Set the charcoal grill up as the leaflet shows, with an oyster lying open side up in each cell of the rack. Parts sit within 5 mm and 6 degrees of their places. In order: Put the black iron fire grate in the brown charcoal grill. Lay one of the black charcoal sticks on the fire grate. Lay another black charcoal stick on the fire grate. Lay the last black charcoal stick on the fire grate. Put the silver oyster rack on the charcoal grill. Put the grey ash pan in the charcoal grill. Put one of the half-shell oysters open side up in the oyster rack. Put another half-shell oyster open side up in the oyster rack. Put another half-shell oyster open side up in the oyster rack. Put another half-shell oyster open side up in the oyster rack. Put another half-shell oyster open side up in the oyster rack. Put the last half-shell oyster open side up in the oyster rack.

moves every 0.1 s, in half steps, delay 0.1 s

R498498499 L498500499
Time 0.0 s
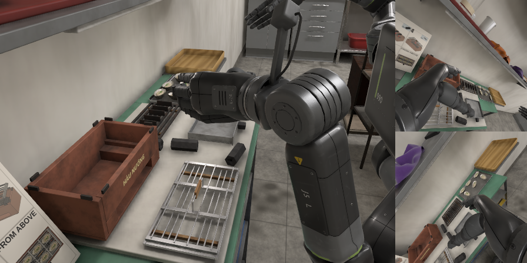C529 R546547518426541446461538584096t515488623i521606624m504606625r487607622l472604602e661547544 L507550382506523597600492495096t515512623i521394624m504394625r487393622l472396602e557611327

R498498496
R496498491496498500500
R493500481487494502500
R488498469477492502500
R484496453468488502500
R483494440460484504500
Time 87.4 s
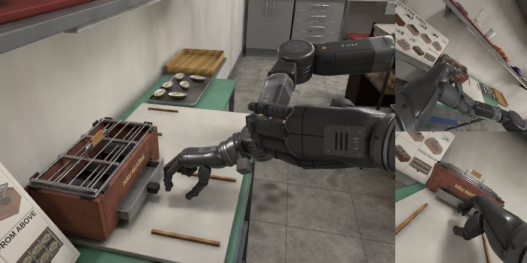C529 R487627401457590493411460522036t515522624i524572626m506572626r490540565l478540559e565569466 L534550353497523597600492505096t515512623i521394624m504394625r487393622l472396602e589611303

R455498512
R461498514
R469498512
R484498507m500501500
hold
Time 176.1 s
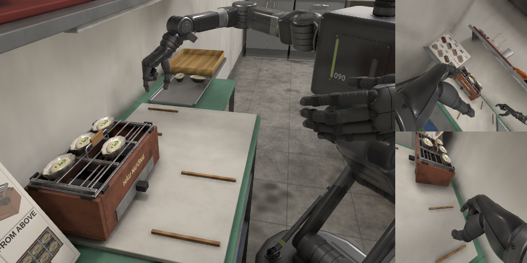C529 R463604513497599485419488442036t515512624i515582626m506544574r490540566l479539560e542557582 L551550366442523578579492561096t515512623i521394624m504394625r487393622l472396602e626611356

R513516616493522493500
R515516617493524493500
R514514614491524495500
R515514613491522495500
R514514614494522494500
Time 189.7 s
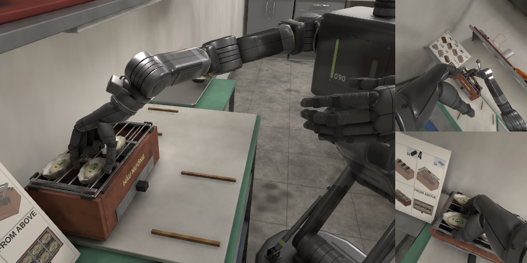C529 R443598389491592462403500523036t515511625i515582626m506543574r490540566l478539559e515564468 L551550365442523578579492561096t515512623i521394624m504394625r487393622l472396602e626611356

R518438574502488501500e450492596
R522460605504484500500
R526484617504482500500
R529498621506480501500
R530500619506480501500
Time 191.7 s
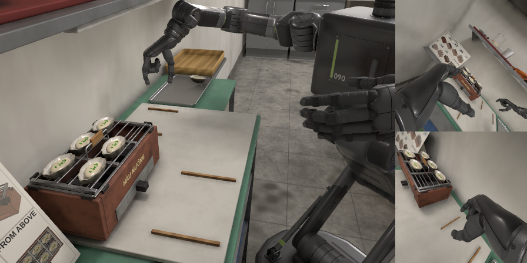C529 R468591493502597477407494464036t515511625i515582626m506543574r490540566l478539559e535559577 L551550366442523578579492561096t515512623i521394624m504394625r487393622l472396602e626611356

R528518614506482501500
R528520614506480501500e587464537
R528522614505480503500e581474529
R528524611505480503500e571486523
R527526613506482501500e564494518
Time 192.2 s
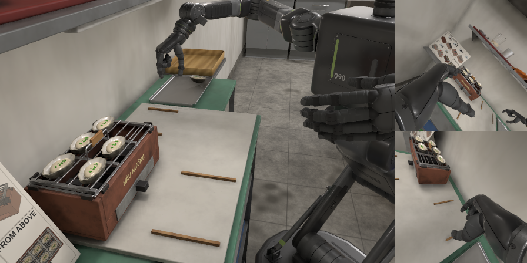C529 R475595522504598481414494450036t515511625i515582626m506543574r490540566l478539559e557549588 L551550366442523578579492561096t515512623i521394624m504394625r487393622l472396602e626611356

R526526610506482501500
R528528611506480501500
R528528611506480501500
R528528611506480501500
R528528611506480501500
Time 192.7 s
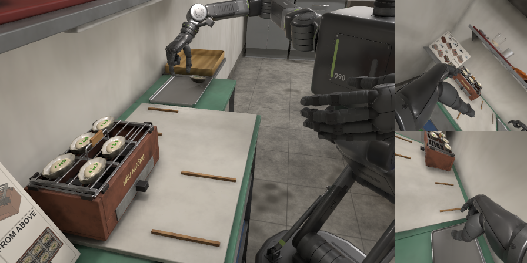C529 R481603550505599486423495437036t515511625i515582626m506543574r490540566l478539559e571550591 L551550366442523578579492561096t515512623i521394624m504394625r487393622l472396602e626611356

R527528608506480501500
R527528608508482503500
R526528610508482503500
R527528608506480501500
R527528608506480501500
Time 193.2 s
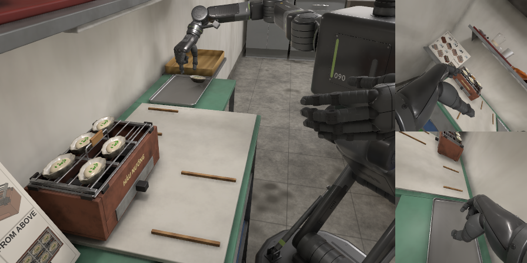C529 R488610579504600492434496425036t515511625i515582626m506543574r490540566l478539559e575554592 L551550366442523578579492561096t515512623i521394624m504394625r487393622l472396602e626611356

R526528610506480501500
R526530610508482503500
R522536601506484501500
R521544588506486501500
R513544555504490500500
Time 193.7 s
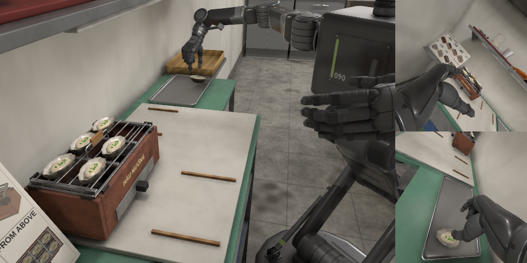C529 R494618606503600496446498416036t515511625i515582626m506543574r490540566l478539559e567559591 L551550366442523578579492561096t515512623i521394624m504394625r487393622l472396602e626611356

R506540525504494500500
R501524506
R500510500
hold
hold
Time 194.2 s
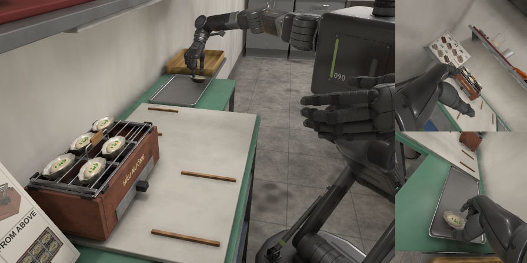C529 R496626614503600498451500413036t515511625i515582626m506543574r490540566l478539559e560562589 L551550366442523578579492561096t515512623i521394624m504394625r487393622l472396602e626611356

hold
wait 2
R500498493
R499498490
hold
hold
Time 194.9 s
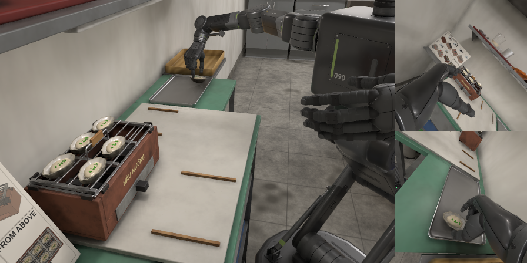C529 R496627613503600498451500413036t515511625i515582626m506543574r490540566l478539559e560562589 L551550366442523578579492561096t515512623i521394624m504394625r487393622l472396602e626611356

hold
R500508496
R500518496500498500500
R500522496
R499518497
R499510497
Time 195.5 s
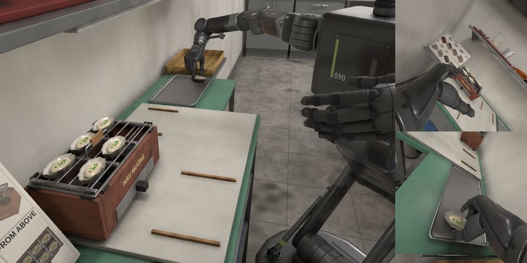C529 R496630613503600498451500413036t515511625i515582626m506543574r490540566l478539559e559563589 L551550366442523578579492561096t515512623i521394624m504394625r487393622l472396602e626611356

hold
hold
Rt500502500i500497500
Rt500505500i500495500
hold
Rt500504500i500495500
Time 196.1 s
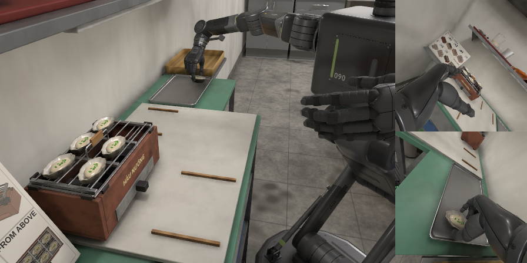C529 R496631613503600498451500413033t515513625i515579626m506543574r490540566l478539559e559564589 L551550366442523578579492561096t515512623i521394624m504394625r487393622l472396602e626611356

Rt500504500i500494500
Rt500504500i500494500
Rt499500500i500494500
Rt500503499i501495499
Rt500508499i501492498m500500498r500500498l501500498
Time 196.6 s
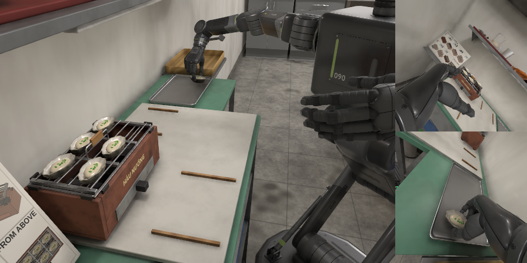C529 R496631613503600498451500413027t515517625i515573626m506543574r490540566l478539559e559564589 L551550366442523578579492561096t515512623i521394624m504394625r487393622l472396602e626611356

Rt501514498i501490498m500500497r500500497
R499496497i501490498m500500497l501501497
R499484497t501514498i501489498m500500497r500500497
R499470497t501512498i501488497m500500497r500500497l501500498
R499454497m500500497l500500498
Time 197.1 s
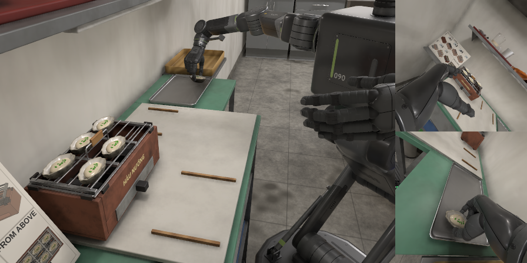C529 R496631613503600498451500413025t515518624i515572625m507543570r490540563l479540556e559564589 L551550366442523578579492561096t515512623i521394624m504394625r487393622l472396602e626611356

R500444496m500500497r500500497l500500498
R500448496
R500460496m500500497r500501497l500501498
R499478497
R499490497
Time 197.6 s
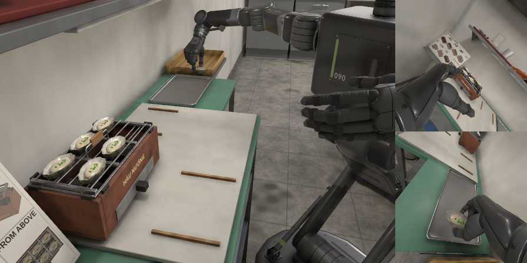C529 R496620613503600498451500413025t515518624i515572625m507543566r490540559l479540554e562560590 L551550366442523578579492561096t515512623i521394624m504394625r487393622l472396602e626611356

Rm500501498r499501498l500501498
hold
hold
R494494475500504500500m500501499r500502499
R488490450500510500500
R481484420500516500500
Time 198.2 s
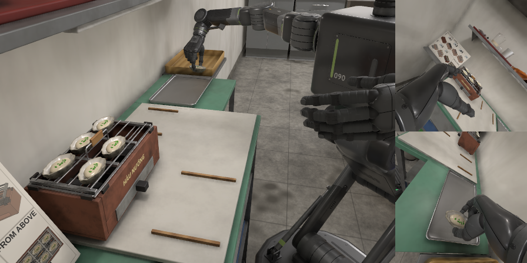C529 R496619612503600498451500413026t515518624i515572625m507544563r490542556l478542551e563560590 L551550366442523578579492561096t515512623i521394624m504394625r487393622l472396602e626611356

R478480402500520500500
R475478388500522500500
R474478385500524500500
R473480387500524500500
R473480387499524502500
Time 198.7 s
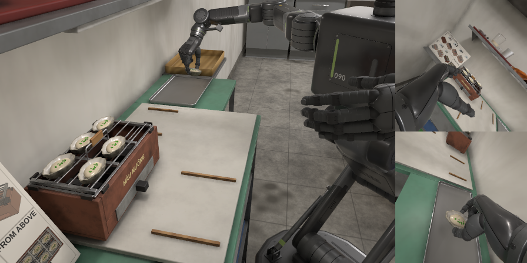C529 R490615589503600498437501422026t515518624i515572625m507545562r490543556l478542551e575556593 L551550366442523578579492561096t515512623i521394624m504394625r487393622l472396602e626611356

R473480387499524502500
R473480387497524501500
R474480385498524499500
R473480387500524500500
R473480387500524500500e463478491
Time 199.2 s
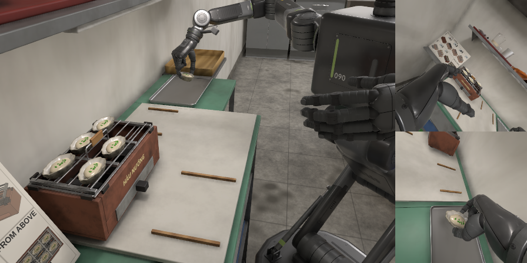C529 R484611561503600497423500437026t515518624i515572625m507545562r490543556l478542551e574549592 L551550366442523578579492561096t515512623i521394624m504394625r487393622l472396602e626611356

R473480384499524502500e452486489
R473480384499524502500e445494487
R473478387500524500500e437502484
R473480387498526499500e424518479
R473478387500526500500e419534478
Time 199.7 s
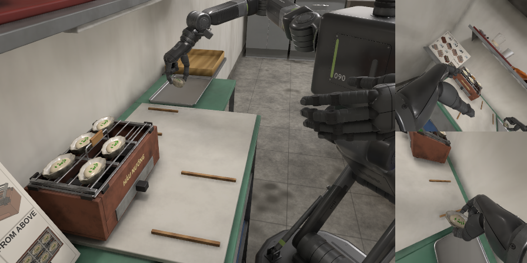C529 R478606534502600497412501453026t515518624i515572625m507545562r490543556l478542551e562546589 L551550366442523578579492561096t515512623i521394624m504394625r487393622l472396602e626611356

R473480387499524502500
R473480387499524502500
R475480388500526500500
R475480388500524500500
R475480388500524500500
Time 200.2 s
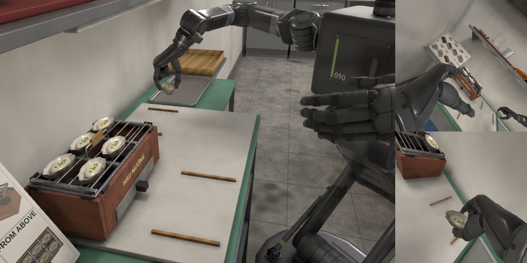C529 R471602507501600497404500473026t515518624i515572625m507545562r490543556l478542551e539557580 L551550366442523578579492561096t515512623i521394624m504394625r487393622l472396602e626611356

R475480388500524500500
R474478385500524500500
R475480388502524501500
R477480389502524501500
R477480389502524501500
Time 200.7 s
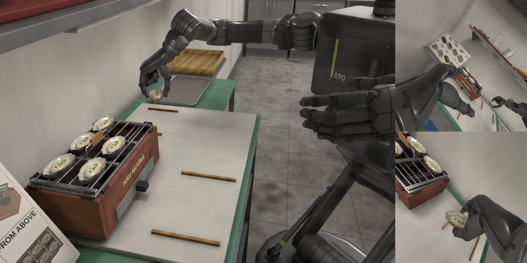C529 R464597479501600496400501493026t515518624i515572625m507545562r490543556l478542551e516570555 L550550365442523578579492561096t515512623i521394624m504394625r487393622l472396602e626611356

R476480391500522500500e449498372
R477480389499522502500e459490372
R476480391501524503500e470486369
R478480390501524503500e481484364
R477484396500522500500e492480373
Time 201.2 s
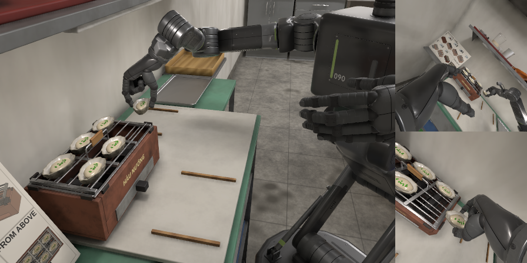C529 R458593452500600496401501513026t515518624i515572625m507545562r490543556l478542551e504570522 L550550365442523578579492561096t515512623i521394624m504394625r487393622l472396602e626611356

R481492409500520500500e501482388
R488514443e504496429
R496532476499506502500
R499540502
R501534506t500509499i501491499
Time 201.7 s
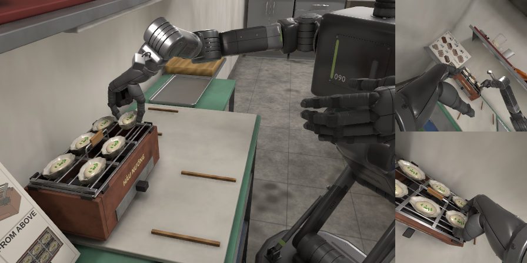C529 R454594433500600497404501527026t515518624i515572625m507545562r490543556l478542551e504568500 L551551365442523578579492561096t515512623i521394624m504394625r487393622l472396602e626611356

R500518504t500503500i500497500
Rt500499500i500501500
R502498501t500499500
Rt500498500i500502500
Rt500498500i500502500
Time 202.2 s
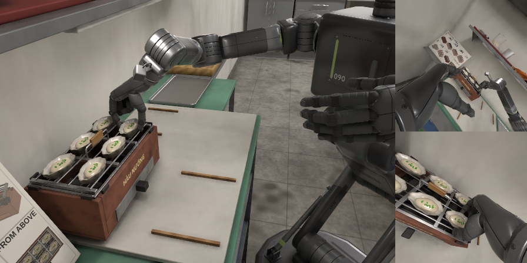C529 R454599433500600497404501527028t515516625i514574625m507545562r490543556l478542551e504570501 L551550365442523578579492561096t515512623i521394624m504394625r487393622l472396602e626611356

Rt500494500i500507500m500499502r500499501l500499501
Rt500495500i500507500m500499506r500499502
Rt500498500m500500507r500498506l501498505
Rm500500506r500499504l500499503
Rm500500506r500499506l501499506
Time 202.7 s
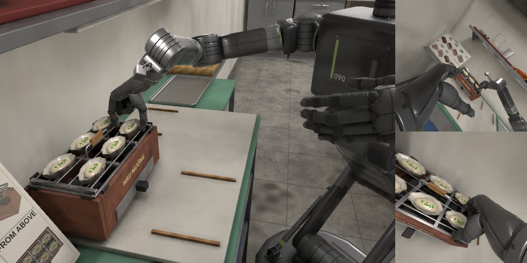C529 R454599433500600497404501527037t515511625i514581625m507544567r490542558l478541553e504570501 L551550365442523578579492561096t515512623i521394624m504394625r487393622l472396602e626611356

Rr500499505
Rl501499504
Rm500500501
Rr500500501
hold
Rm500500501
hold
R501498506
R503498507
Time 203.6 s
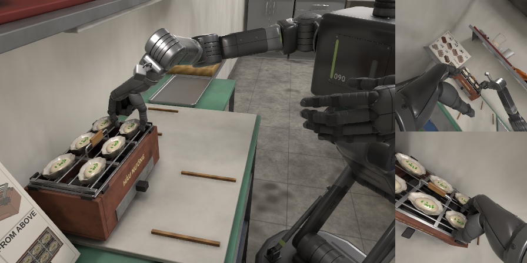C529 R454599433500600497404501527036t515512625i514581625m506544574r490540566l479539559e504570501 L551550365442523578579492561096t515512623i521394624m504394625r487393622l472396602e626611356

hold
hold
hold
R515484514496492502500
R531468526493484503500
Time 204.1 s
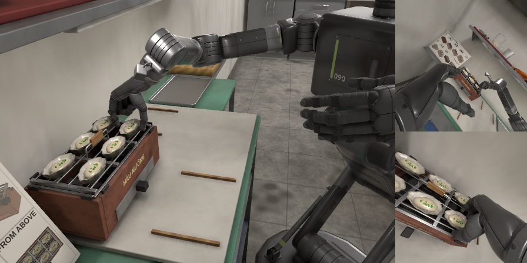C529 R454599434500600497404501527036t515512625i514581625m506544574r490540566l479539559e504571502 L551550365442523578579492561096t515512623i521394624m504394625r487393622l472396602e626611356

R548456544489476503500
R562452552486470503500t500497500i501503500
R568458558485464505500t500492500i501509500e510500610
R569464559485462505500t500487500i500514500
R568476561483464504500t500483500i500516500
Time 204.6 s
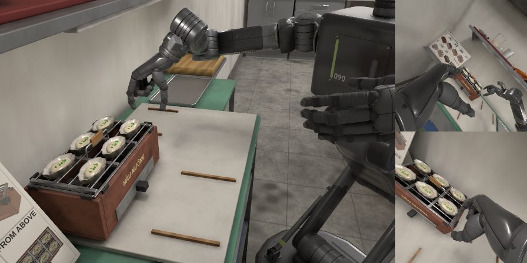C529 R467589444497599486400498503044t515507625i515587626m506544574r490540566l479539559e504571521 L551550365442523578579492561096t515512623i521394624m504394625r487393622l472396602e626611356

R569486559485464502500t500483498i500514498
R569492559485464502500i500509498
R569496556483464504500
R567498555483464504500
R563498553486466503500
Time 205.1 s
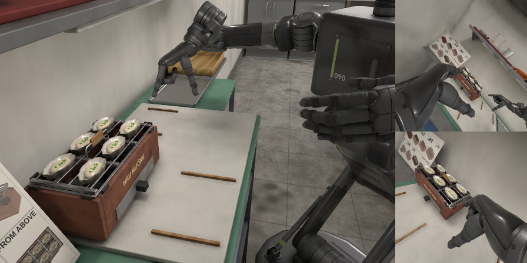C529 R484587458500596472404492474071t515488623i515603625m506544574r490540566l479539559e513572549 L551550365442523578579492561096t515512623i521394624m504394625r487393622l472396602e626611356

R550498540489472503500
R534498528492482502500
R518498513496490500500
R507498504
hold
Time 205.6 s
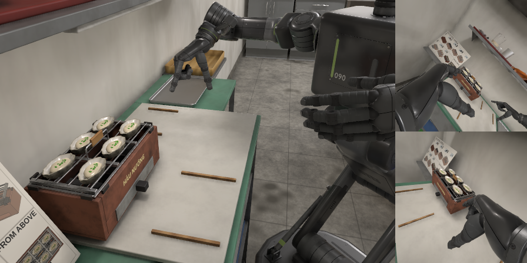C529 R493587466503594466410488458071t515487623i515603625m506544574r490540566l479539559e526566568 L551550366442523578579492561096t515512623i521394624m504394625r487393622l472396602e626611356

hold
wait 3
R501498498
hold
hold
hold
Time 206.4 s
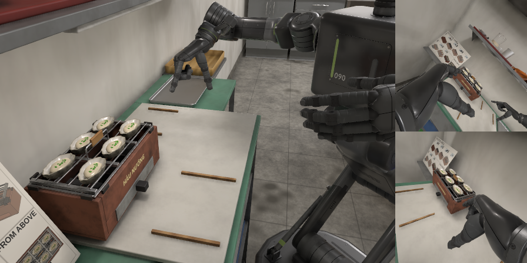C529 R493587466503594466410488458071t515488623i515603624m506544574r490540566l479539559e526566568 L551550365442523578579492561096t515512623i521394624m504394625r487393622l472396602e626611356

hold
R501500498
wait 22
R484498483498506499500t500507502i500498501
R465498465497512498500t500513502i500493501
R441500443495520497500t500516501i500488501e447532430
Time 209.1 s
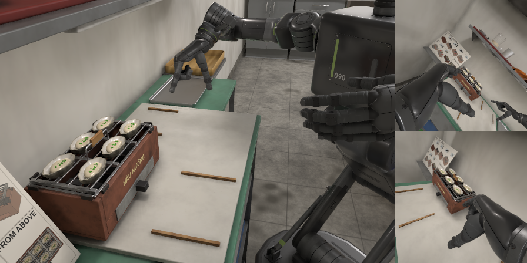C529 R492587465503594466409488459070t515489623i515603625m506544574r490540566l479539559e525567567 L551550366442523578579492561096t515512623i521394624m504394625r487393622l472396602e626611356

R426502429493524496500t500512500i500488500
R420502420493528496500t500510500i500489500
R418502419493528496500i500491500
R418500419492530497500t500506500i500495500
R418502419490530496500t500500499i500501500
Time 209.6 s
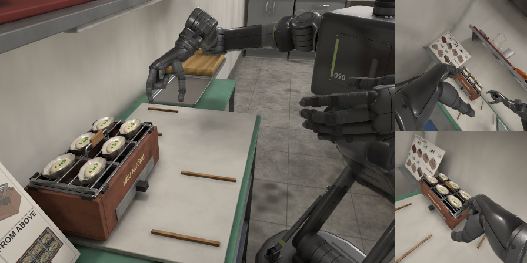C529 R475587448500592461403491478042t515508625i515585626m506544574r490540566l479539559e512575545 L551550365442523578579492561096t515512623i521394624m504394625r487393622l472396602e626611356

R418502419490530496500t500505500i500496500m500500499r500500499l500500499e470504397
R417500421492530497500t500501500i500498500m500499500r500500501l500501500
R417500421492530497500t500502500r500500501
R420500420492530497500r500500501l500500501
R418502419492530497500
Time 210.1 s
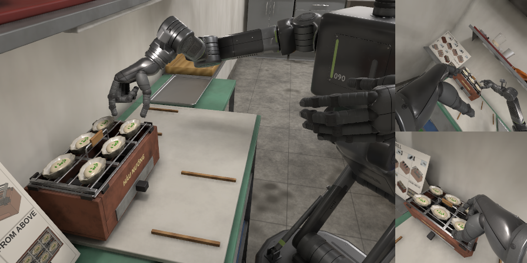C529 R454588427493589455400494503036t515512624i515582626m507543574r490540566l479539559e505577518 L550550365442523578579492561096t515512623i521394624m504394625r487393622l472396602e626611356

R419500422492530497500m500501500
R421500426492528497500
R427498431492526497500
R442498445494522499500
R460498461494516501500
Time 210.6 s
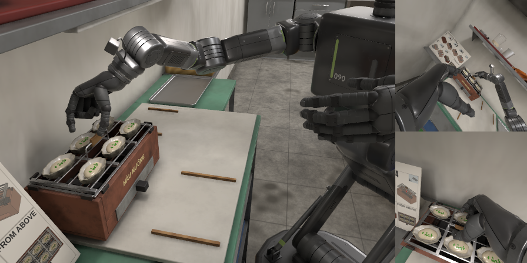C529 R434589407486587452404499527036t515512624i515582626m506544574r490540566l479539560e507570488 L551550365442523578579492561096t515512623i521394624m504394625r487393622l472396602e626611356

R478498482
hold
R497496505
hold
hold
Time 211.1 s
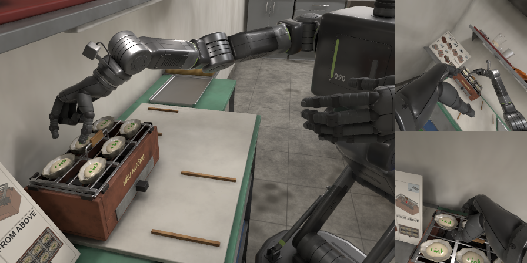C529 R428589402483586452406500533036t515512624i515582626m506544574r490540566l479539560e510565477 L551550365442523578579492561096t515512623i521394624m504394625r487393622l472396602e626611356

hold
hold
hold
R501498506
hold
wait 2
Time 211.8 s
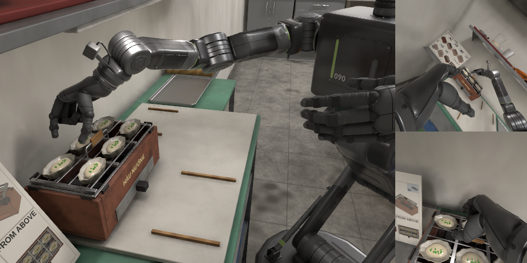C529 R428589402483586452406500533036t515512624i515582626m506544574r490540566l479539560e510566478 L551550365442523578579492561096t515512623i521394624m504394625r487393622l472396602e626611356

hold
B506505500
B516513499
B523520499
R498502487501500498500 B521518499
B511510500
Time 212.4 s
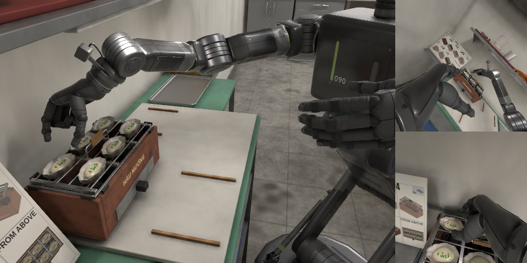C529 R426589395483586451406500533036t515512624i515582626m506544574r490540566l479539560e508565471 L548550358442523578579492561096t515512623i521394624m504394625r487393622l472396602e623611349

hold
R508488526
hold
hold
hold
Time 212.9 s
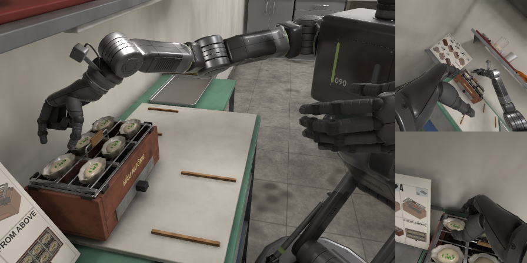C529 R425588395483586451406500534036t515512624i515582626m506544574r490540566l479539560e506566469 L548550357442523578579493561096t515512623i521394624m504394625r487393622l472396602e622611346

hold
hold
hold
hold
hold
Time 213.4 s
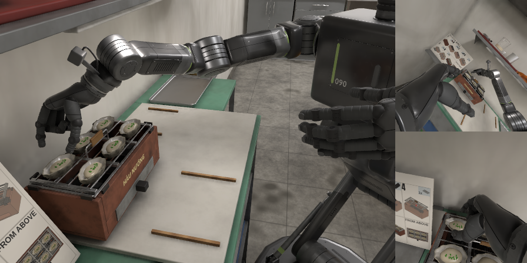C529 R425589393483586452406500534036t515512624i515582626m506544574r490540566l479539560e507565468 L548550355442523578579492561096t515512623i521394624m504394625r487393622l472396602e622611346

R500514500
R501530498
R502542501
R501540503
R500534504
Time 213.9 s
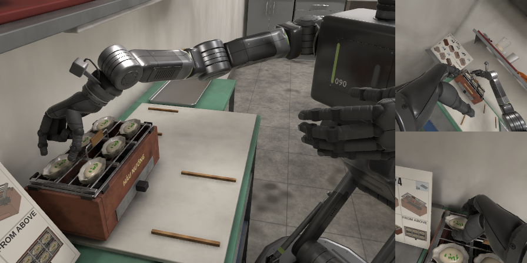C529 R425595392483586452406500534036t515512624i515582626m506544574r490540566l479539560e507568468 L547551355442523578579492561096t515512623i521394624m504394625r487393622l472396602e622611346

R501526503
R503514502
hold
hold
Rt500503500i500497500
Rt500505500i500495500
